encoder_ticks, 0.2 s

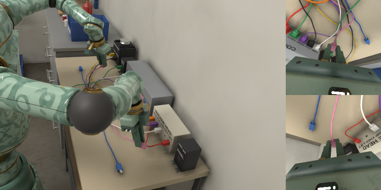R joints 113 47 -117 111 -132 93 -95, 502 -280 90, 21 -23 -95, 74 68 -1, 16. L joints 109 50 -108 115 -136 97 -109, 499 257 114, 27 18 -95, -55 84 0, 16. Torso joints 308. Base. Camera 210 -870 705, 36 76 -54, 93 -35 12
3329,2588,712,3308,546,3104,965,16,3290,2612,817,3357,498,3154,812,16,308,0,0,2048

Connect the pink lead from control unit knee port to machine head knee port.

3338,2596,714,3295,565,3060,864,0,3284,2551,829,3332,511,3136,784,0,308,0,0,2048
